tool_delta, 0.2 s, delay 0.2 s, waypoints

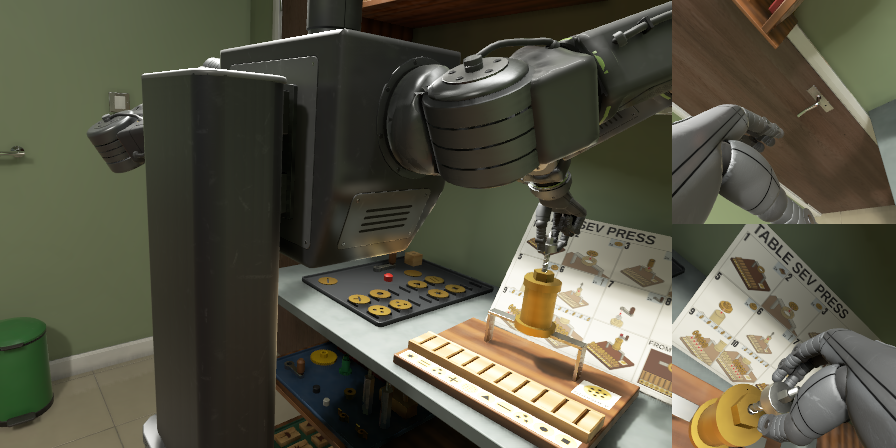R 402 213 785, -1 100 -1, 84 1 55, 30, tips 12 16 105, 20 58 105, 5 59 105, -8 35 47, -18 35 43. L -184 64 1203, 16 94 30, -44 34 -83, 81, tips 13 10 103, 18 -89 104, 3 -90 105, -11 -90 102, -24 -88 86. Base. Camera 1304, 1 24 97, 100 -6 0

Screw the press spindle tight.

R499499500499500431501t500501500i500503500m500502500r500500503l500500502 L500499500500500500500 B500500500
